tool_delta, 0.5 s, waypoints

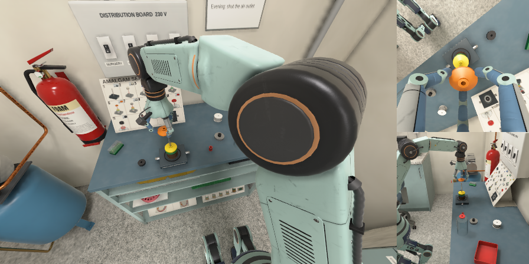R -135 371 372, -1 100 0, -62 -1 79, 49, tips 0 -32 146, 29 17 146, -28 17 146. Base. Head -11 46. Camera 573, 0 72 70, 100 0 0

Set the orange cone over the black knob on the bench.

R613551566501499488485t500515495i484490494m516490495 E499500
